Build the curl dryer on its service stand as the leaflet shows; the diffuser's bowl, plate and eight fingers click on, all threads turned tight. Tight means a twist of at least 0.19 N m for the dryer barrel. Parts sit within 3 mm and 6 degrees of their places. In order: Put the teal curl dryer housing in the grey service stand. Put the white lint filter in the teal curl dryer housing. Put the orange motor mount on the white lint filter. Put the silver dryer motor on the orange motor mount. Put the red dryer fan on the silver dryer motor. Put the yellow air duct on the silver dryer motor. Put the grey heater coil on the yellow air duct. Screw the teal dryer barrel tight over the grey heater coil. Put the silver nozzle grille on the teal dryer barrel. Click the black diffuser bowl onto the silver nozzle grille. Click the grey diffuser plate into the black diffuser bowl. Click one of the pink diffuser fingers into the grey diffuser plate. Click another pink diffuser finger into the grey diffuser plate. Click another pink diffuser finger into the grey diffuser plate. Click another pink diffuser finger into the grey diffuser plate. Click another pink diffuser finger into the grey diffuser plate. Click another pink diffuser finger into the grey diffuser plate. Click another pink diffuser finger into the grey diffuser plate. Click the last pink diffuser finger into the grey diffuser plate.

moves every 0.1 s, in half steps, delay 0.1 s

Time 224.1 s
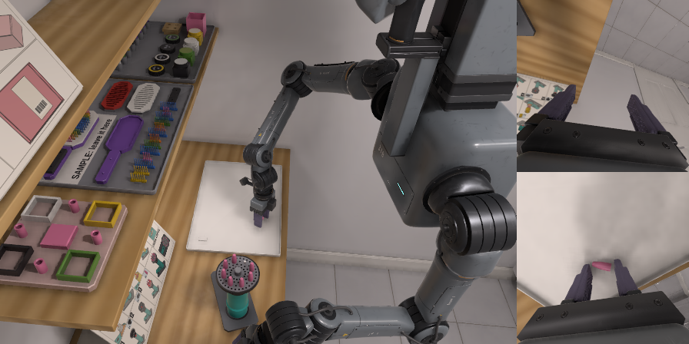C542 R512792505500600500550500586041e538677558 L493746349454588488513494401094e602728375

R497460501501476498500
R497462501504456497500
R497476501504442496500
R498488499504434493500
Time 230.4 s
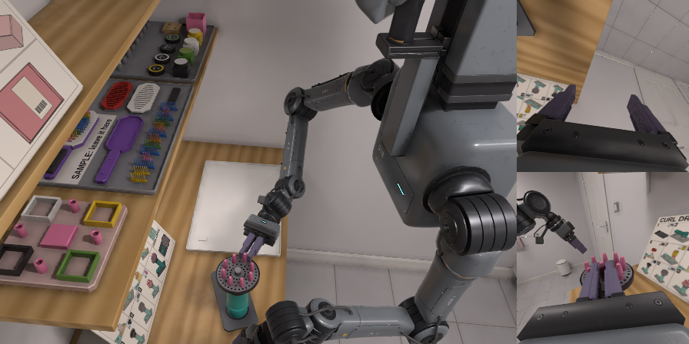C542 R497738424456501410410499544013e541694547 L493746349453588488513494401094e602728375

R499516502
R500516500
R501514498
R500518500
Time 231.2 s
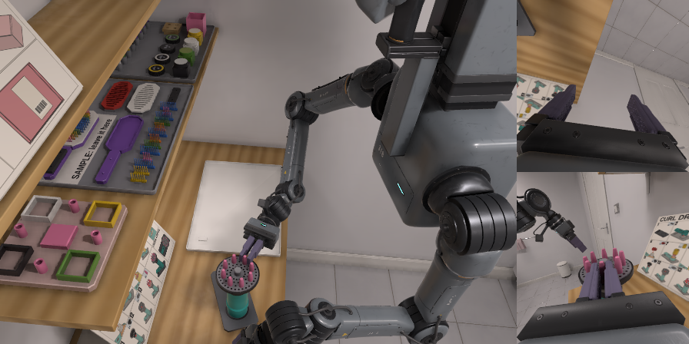C542 R497741424456498410410499544013e542697546 L493746350453588489513494401094e602728375

R501508498
R501500498
R501494498
hold
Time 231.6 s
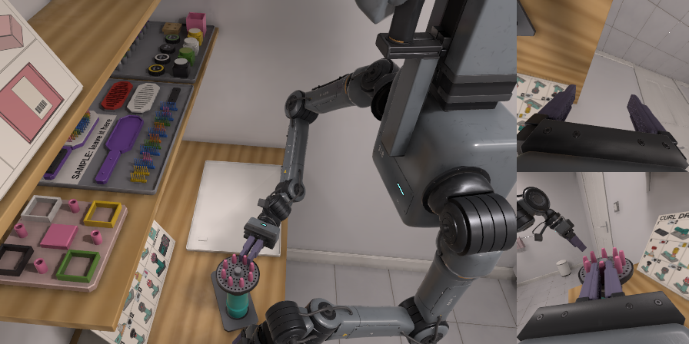C542 R498741424456500410410500544013e542696546 L493746349454588489513494401094e602728375

R498492499
hold
hold
hold
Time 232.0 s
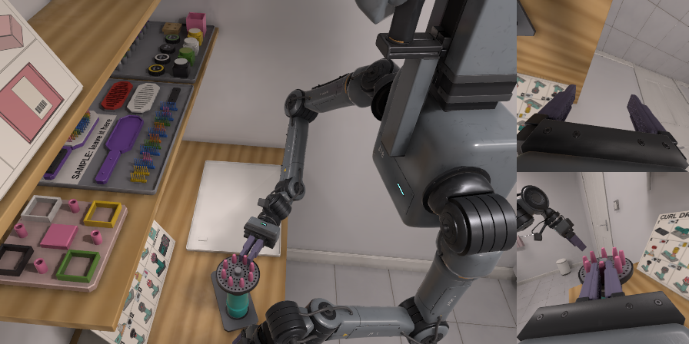C542 R498740424456501410410500544013e541695547 L493746349454588488513494401094e602728375

R500504500499500502510
R500508500
hold
R499504502
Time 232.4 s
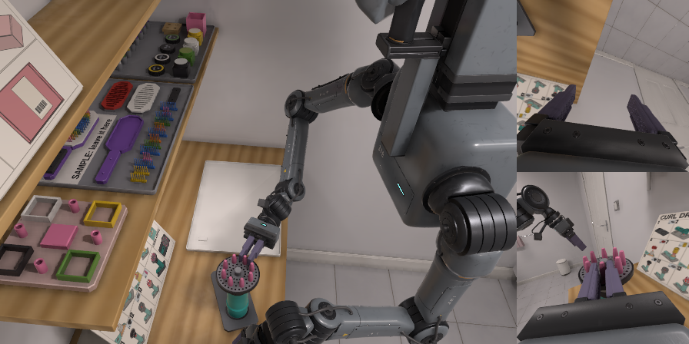C542 R498741424456501410410499544022e542696546 L493746349453588488513494401094e602728375

hold
R501502503
R506498510
R512492521
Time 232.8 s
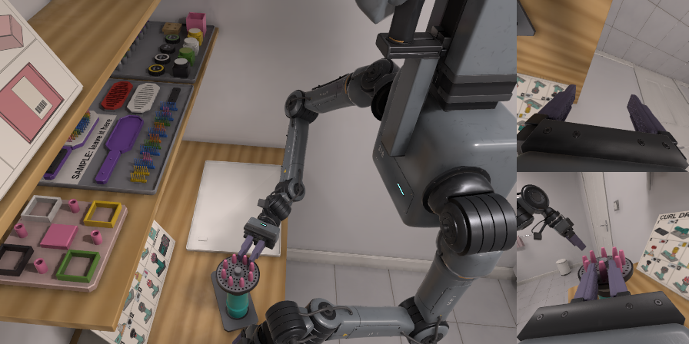C542 R498741424456501410410499544023e542696546 L493746349454588488513494401094e602728375

R516474535
R522456545
R531452563
R539456578
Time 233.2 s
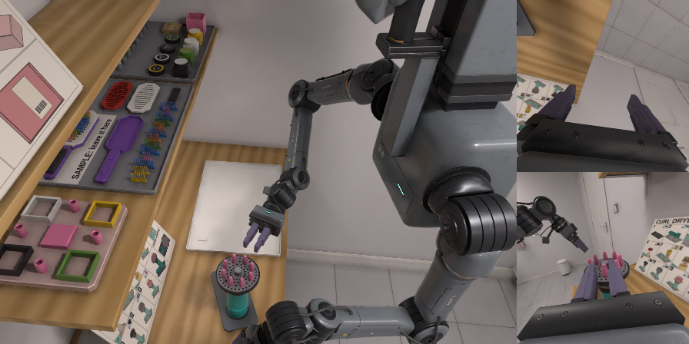C542 R502734433456501410410499544023e545691554 L493746349453588489513494401094e602728375

R540468581e539442560
R533480568
R521496544
R513510522
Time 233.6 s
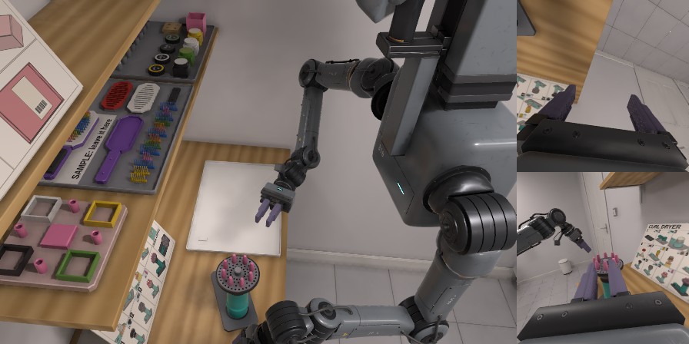C542 R510728449456501410410499544023e553679567 L493746349453588489513494401094e602728375

R505510507
hold
hold
hold
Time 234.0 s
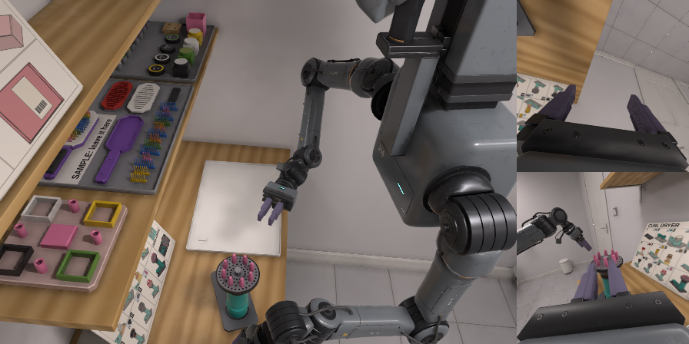C542 R511730451456501410410499544023e555678568 L493746349454588488513494401094e602728375

hold
hold
hold
hold
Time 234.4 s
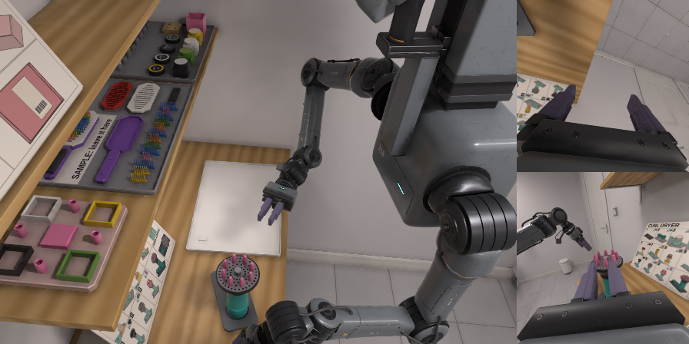C542 R511730451456501410410499544023e555678568 L493746349454588488513494401094e602728375

hold
hold
hold
hold
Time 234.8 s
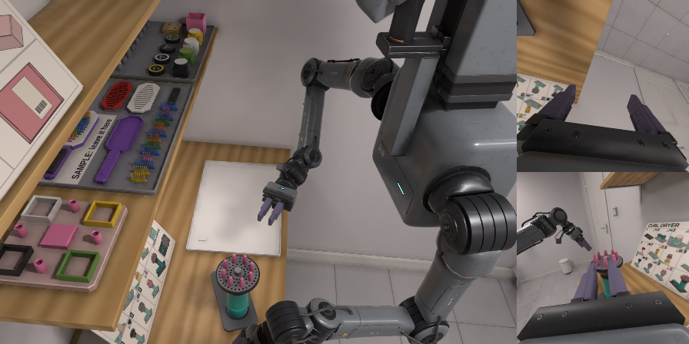C542 R511730451456501410410499544023e555678568 L493746349454588488513494401094e602728375

done
